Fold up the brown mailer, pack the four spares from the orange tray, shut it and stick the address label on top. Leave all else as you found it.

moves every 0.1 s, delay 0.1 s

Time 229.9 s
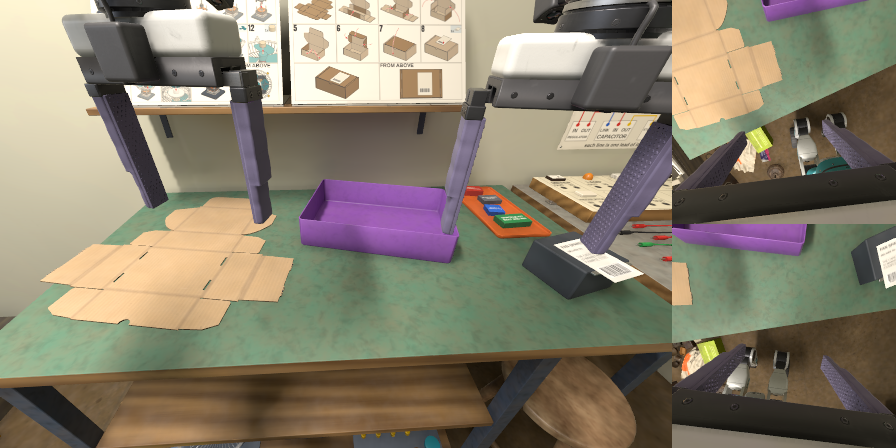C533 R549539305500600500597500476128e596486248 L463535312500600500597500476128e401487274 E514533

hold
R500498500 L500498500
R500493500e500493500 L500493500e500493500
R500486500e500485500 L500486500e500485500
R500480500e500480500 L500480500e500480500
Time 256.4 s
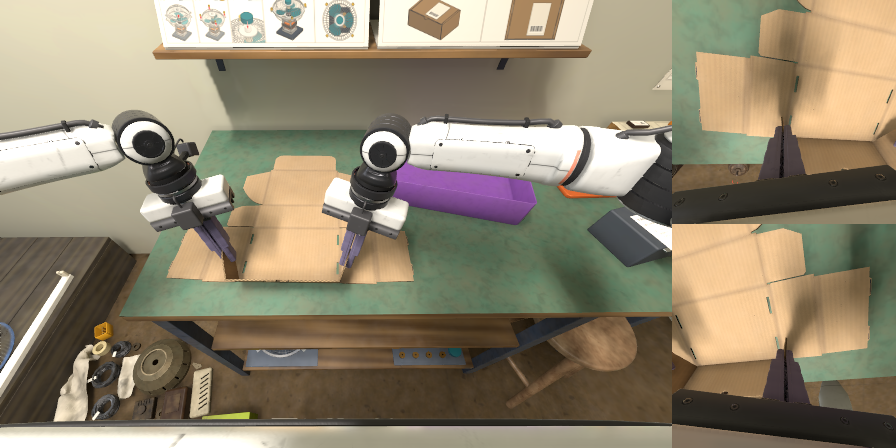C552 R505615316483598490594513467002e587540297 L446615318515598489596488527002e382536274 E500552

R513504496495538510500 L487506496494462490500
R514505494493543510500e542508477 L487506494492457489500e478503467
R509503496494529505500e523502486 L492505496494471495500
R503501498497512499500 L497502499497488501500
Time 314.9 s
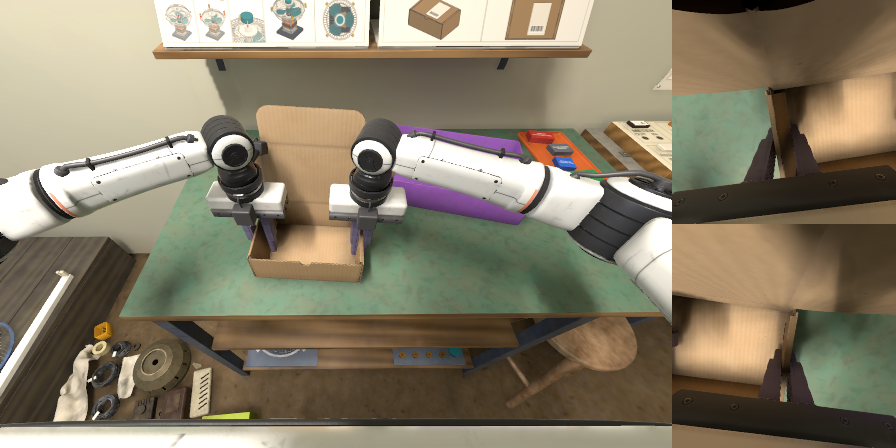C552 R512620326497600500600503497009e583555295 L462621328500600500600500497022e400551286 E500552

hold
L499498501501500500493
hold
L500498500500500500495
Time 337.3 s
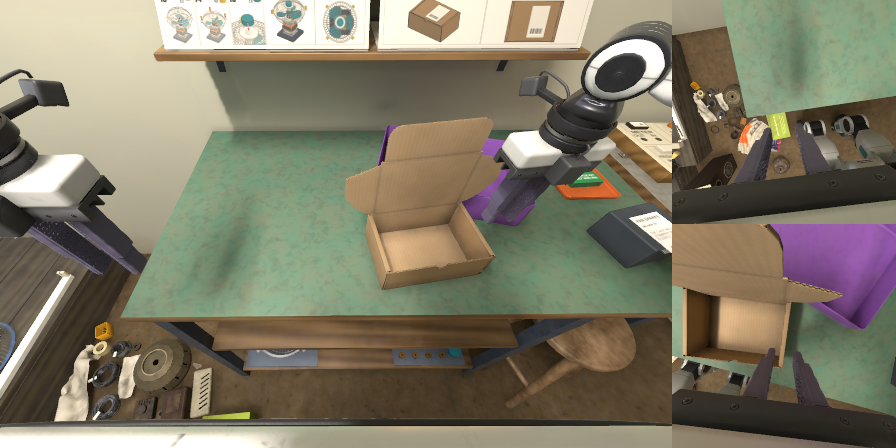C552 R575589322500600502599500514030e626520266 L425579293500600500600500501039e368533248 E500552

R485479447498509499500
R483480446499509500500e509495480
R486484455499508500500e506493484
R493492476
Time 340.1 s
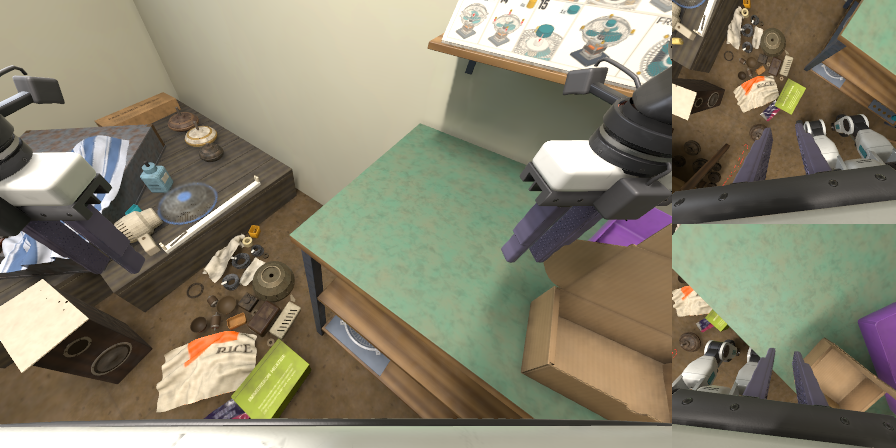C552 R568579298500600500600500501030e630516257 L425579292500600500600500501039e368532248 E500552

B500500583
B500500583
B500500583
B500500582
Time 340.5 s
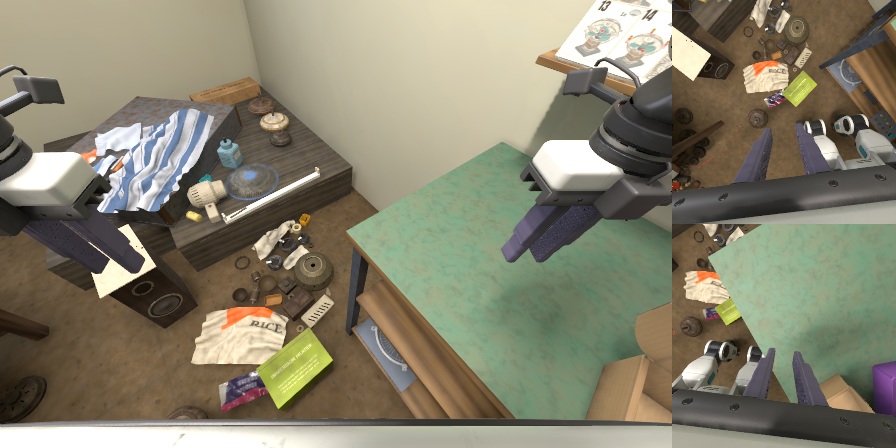C552 R568579298500600500600500501030e630516258 L425579292500600500600500501039e368532248 E500552

B500500580
B500500578
B500500576
B500500574
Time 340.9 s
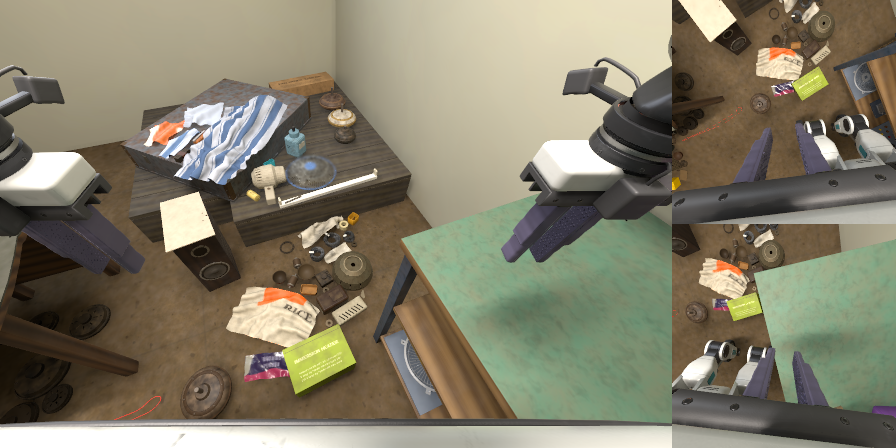C552 R568579298500600500600500501030e630516258 L425579292500600500600500501039e368532248 E500552

B500500571
B500500568
B500500564
B500500559
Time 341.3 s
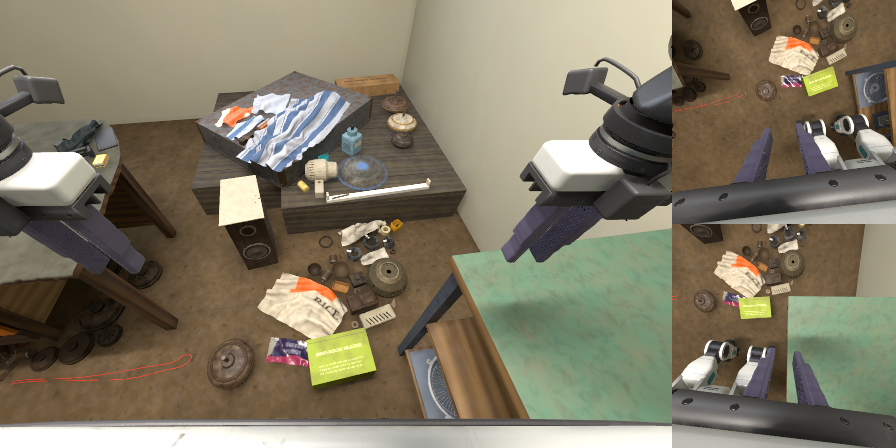C552 R568579298500600500600500501030e630516258 L425579292500600500600500501039e368532248 E500552

B500500554
B500500550
B500500546
B500500540
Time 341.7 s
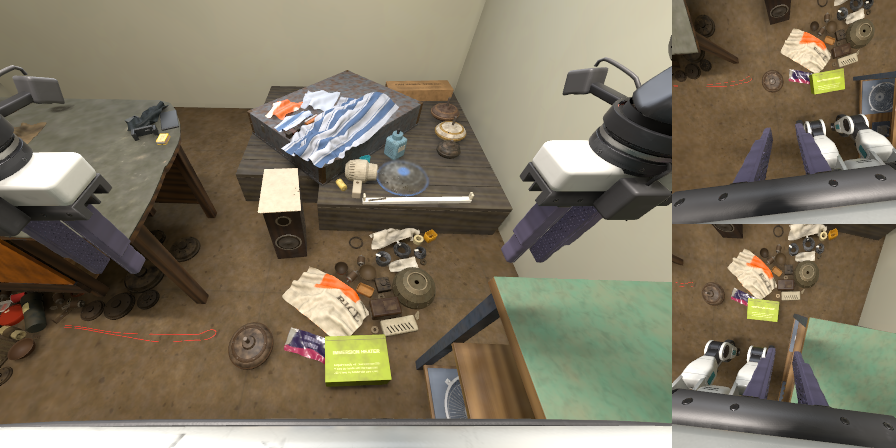C552 R568579298500600500600500501030e630516258 L425579292500600500600500501039e368532248 E500552

B500500534
R501500499 B500500528
L501500501 B500500523
B500500517
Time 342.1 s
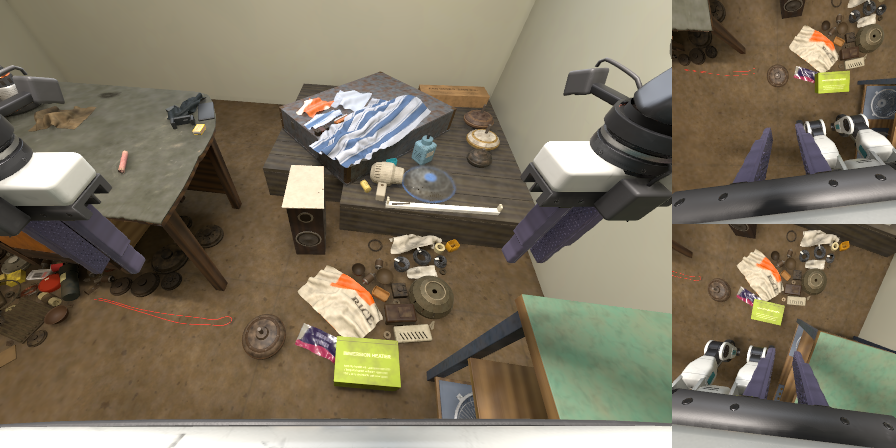C552 R568579298500600500600500501030e630517257 L425579293500600500600500501039e368532249 E500552

B500500511
hold
B496500500
B487500498
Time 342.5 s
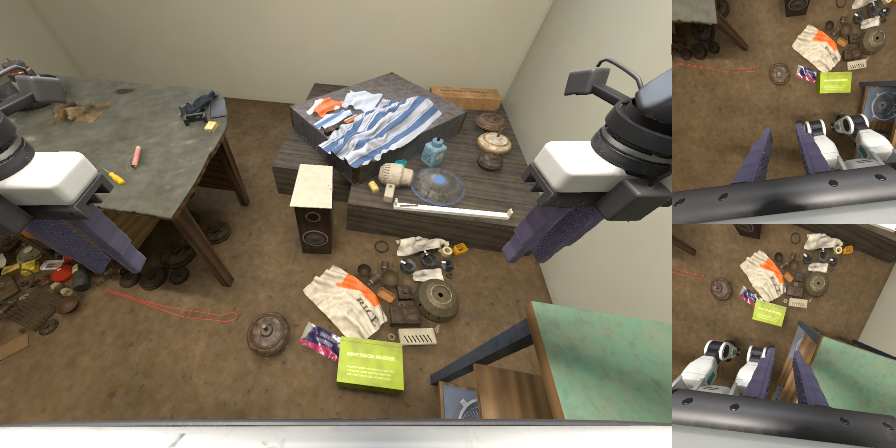C552 R568579298500600500600500501030e630516257 L425579293500600500600500501039e368532248 E500552

B476500497
B465500495
B456500494
B449501493
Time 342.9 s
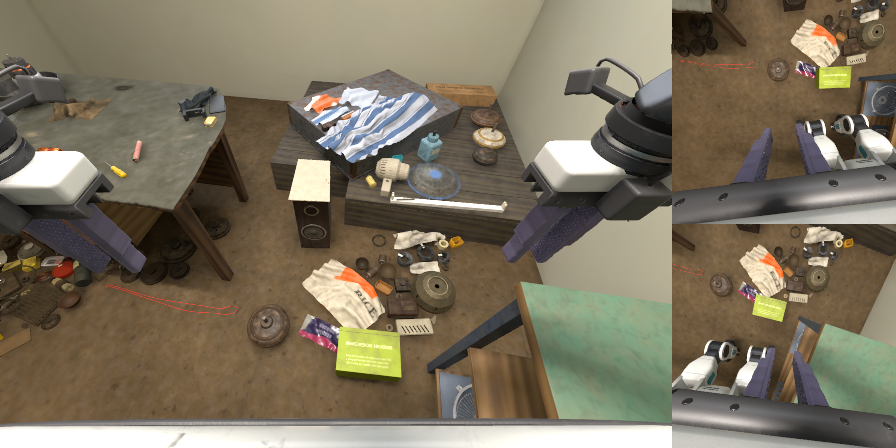C552 R568579298500600500600500501030e630516257 L425579293500600500600500501039e368532248 E500552

B443501492
R500499499 B438500491
B435500491
B435501490
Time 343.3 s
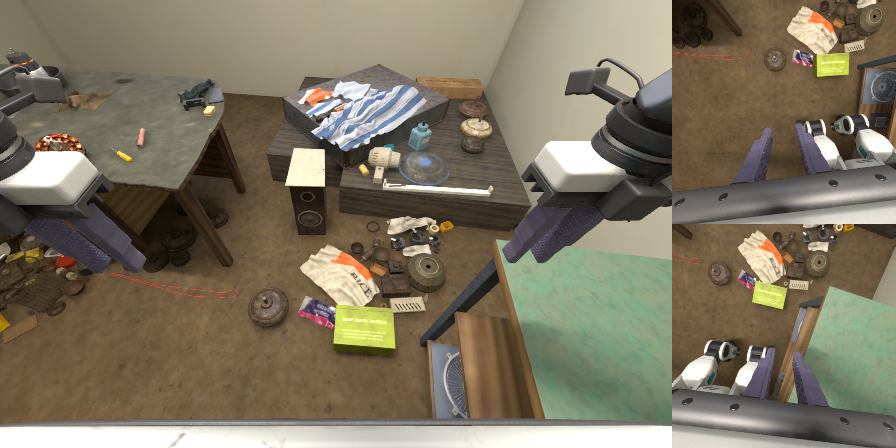C552 R568578298500600500600500501030e630517257 L425579293500600500600500501039e368532249 E500552

B436501490
B439501491
B444500492
B451500493
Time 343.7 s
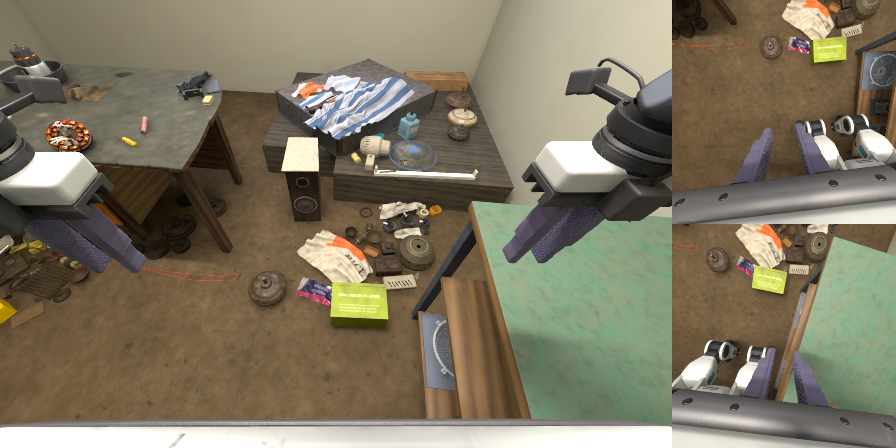C552 R568578298500600500600500501030e630517257 L425579293500600500600500501039e368533249 E500552

B458500494
B467500495
B477500497
B487500498
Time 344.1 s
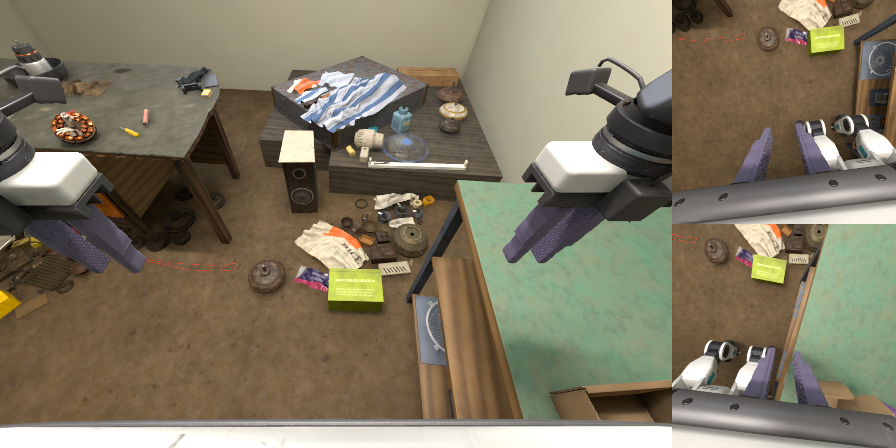C552 R568578298500600500600500501030e630517258 L425579293500600501600500501039e368533249 E500552

R500501502 B496500498
B501500493
B501500485
B500500476
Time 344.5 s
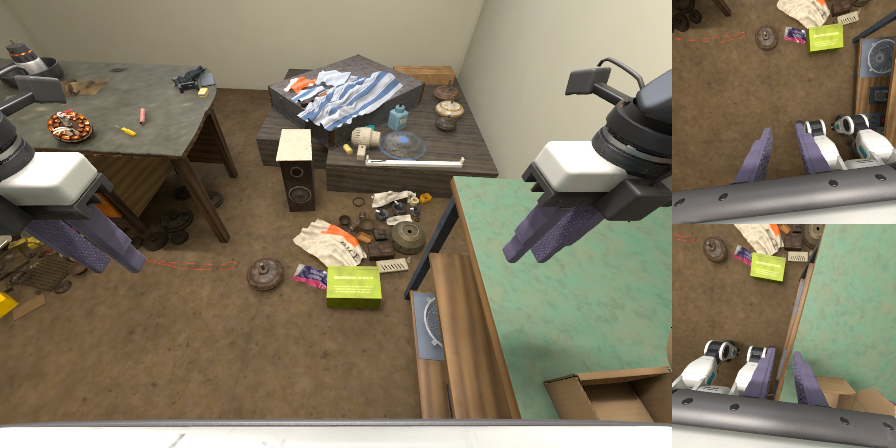C552 R568578298500600500600500501030e631517257 L425579293500600500600500501039e368532248 E500552

L501500500 B499500469
R501500499 B499500461
B500500453
B500500447
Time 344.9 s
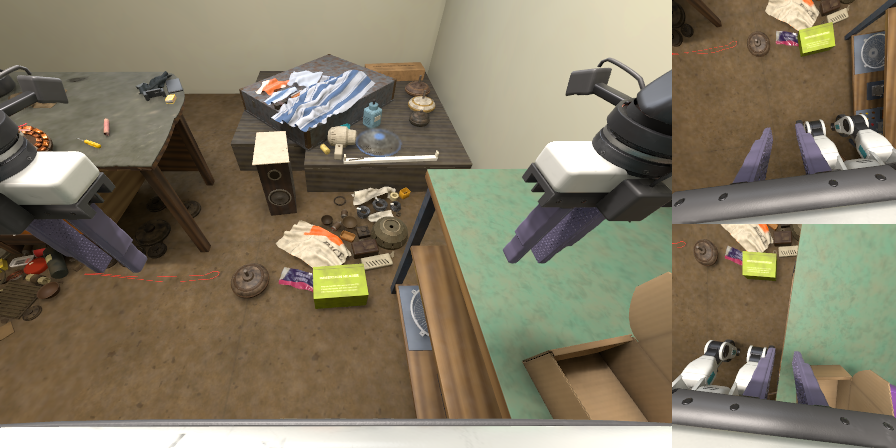C552 R568578298500600500600500501030e631517257 L425579293500600500600500501039e368533249 E500552

B500500441
B500500436
B500500431
B500500427
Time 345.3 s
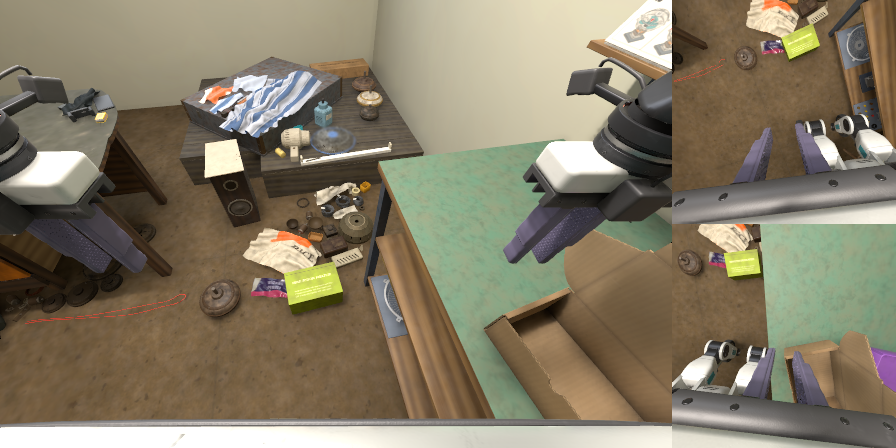C552 R568578298500600500600500501030e631517257 L425579293500600500600500501039e368533249 E500552

L501500500 B500500424
R501500500500501500500 B500500422
B500500420
B500500419
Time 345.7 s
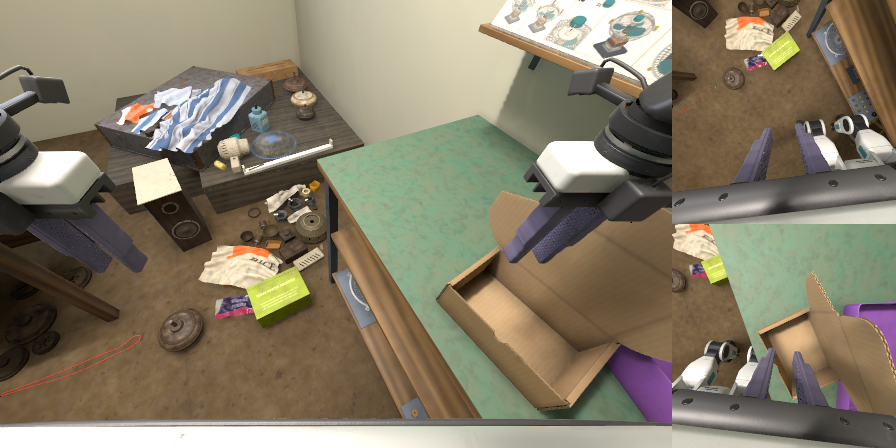C552 R568578298500600500600500500030e631517256 L426579293500600500600500501039e368533249 E500552

B500500420
B500500422
B500500424
B500500426
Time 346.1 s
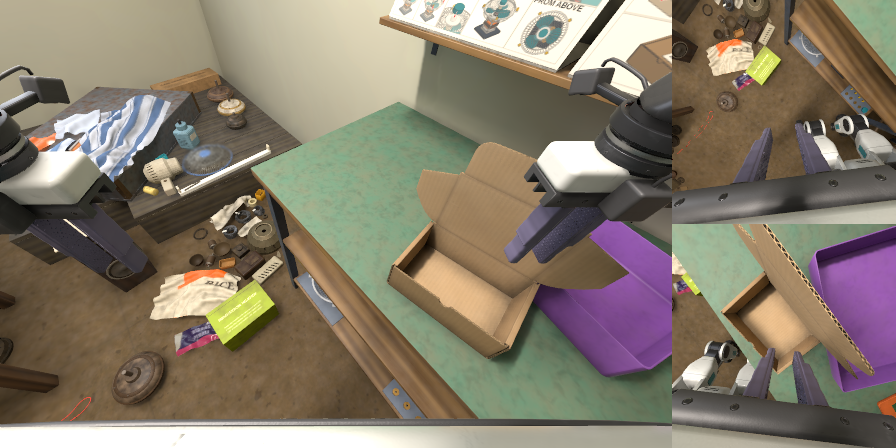C552 R568578298500600500600500500030e631517256 L426579293500600500600500501039e368533249 E500552

B500500430
B500500435
B500500441
R499500500 B500500446
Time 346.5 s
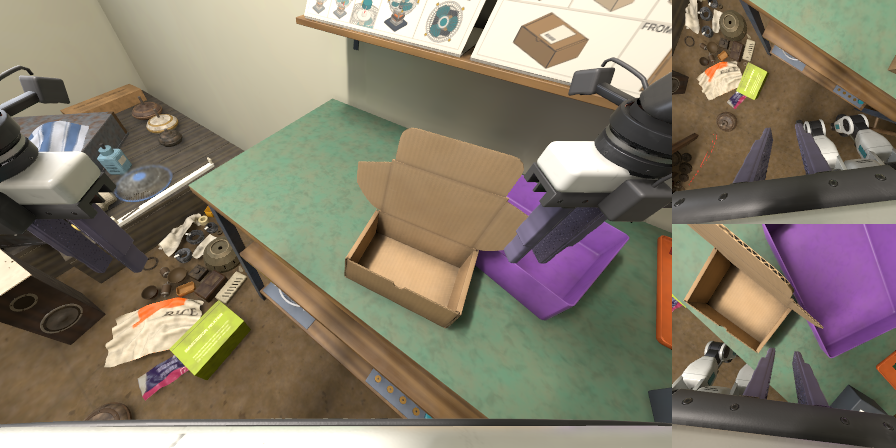C552 R568578298500600500600500500030e631517256 L426579293500600500600500501039e368533249 E500552

B500500453
B500500460
L499500500 B500500467
B500500475
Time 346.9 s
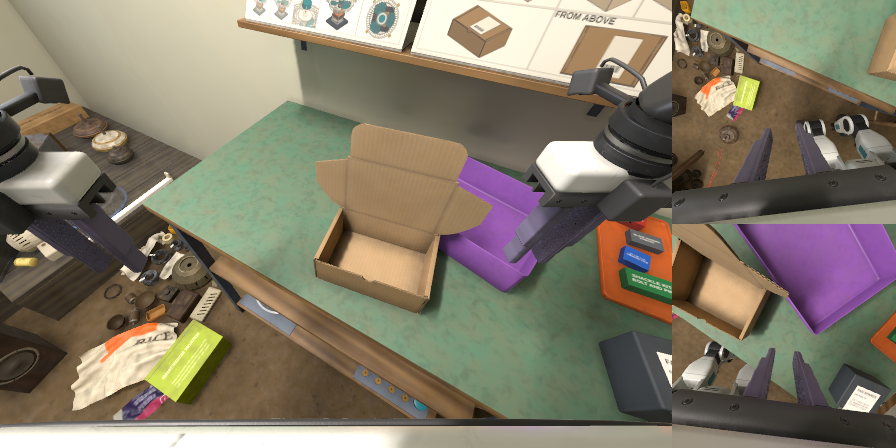C552 R568579298500600500600500500030e631517257 L425579293500600500600500501039e368533249 E500552

B500500484
R499500501500499500500 L499500499 B500500492
hold
hold
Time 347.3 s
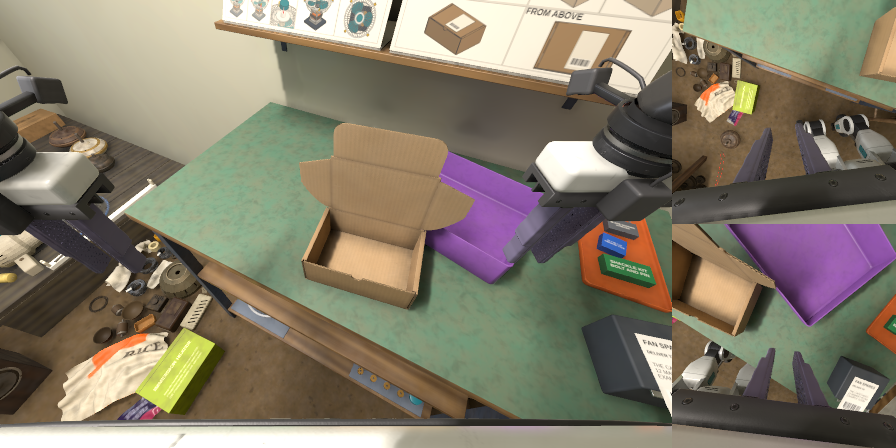C552 R568579298500600500600500501030e631517257 L425579293500600500600500501039e368532249 E500552

hold
hold
R526507506502503500540
R551514511504507499540
R561517512504508499540
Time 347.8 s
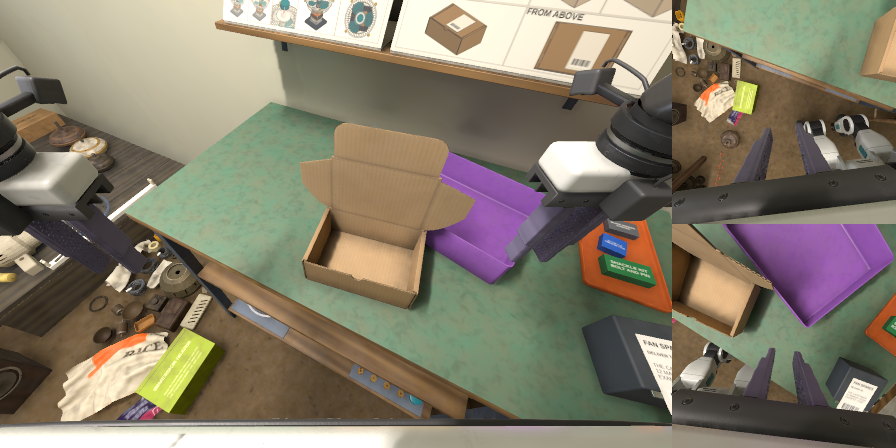C552 R576580300500600502600500498030e635521249 L425579293500600500600500501039e368532249 E500552

R560516513504508499540
R559515513504508499540
R560516513504508498540
R561516513504508498528
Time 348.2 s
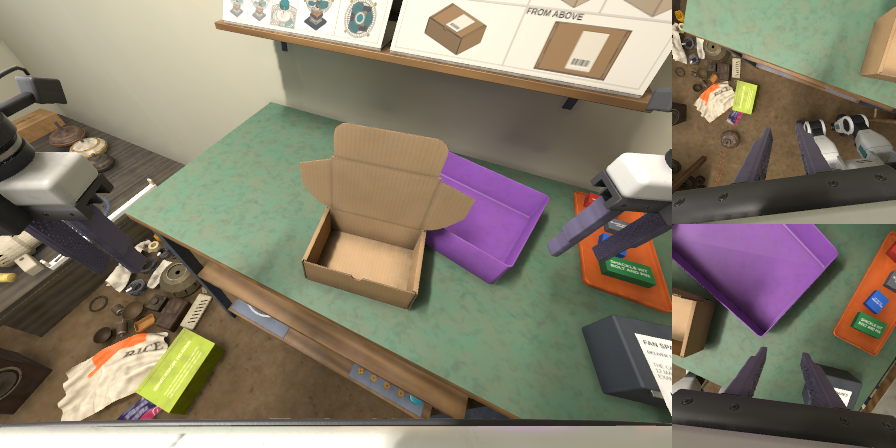C552 R602588306501600508599500486070e639529235 L425579293500600500600500501039e368532249 E500552

R560516513505508498500
R560516513505508498500
R560516513504508499500
R561516514504509499500
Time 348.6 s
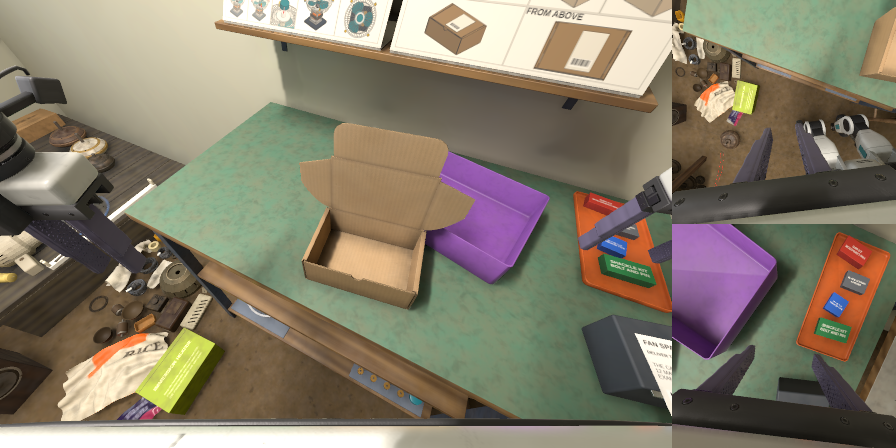C552 R628595312504599513596500474097e639532229 L425579293500600500600500501039e368532249 E500552

R559517514505508498500
R548524511504506498500
R536530508503505498500
R520520505
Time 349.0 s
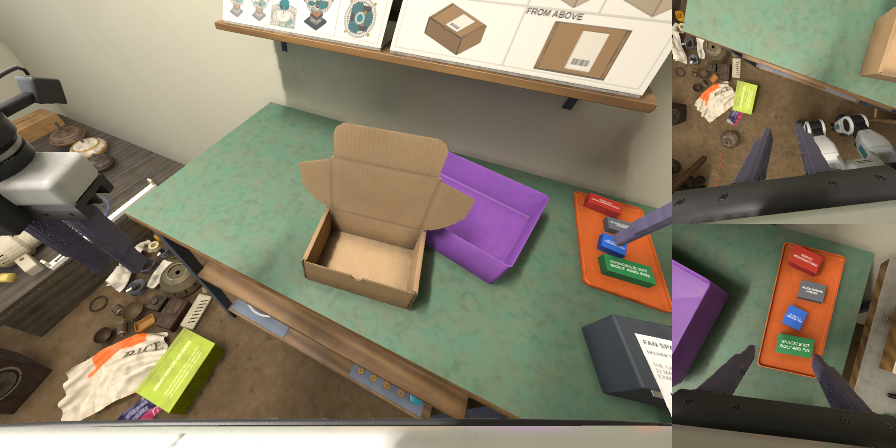C552 R652604317507598518593500463097e639532231 L425579293500600500600500501039e368532249 E500552

R506507503501501499500
hold
hold
R499512499501500500503
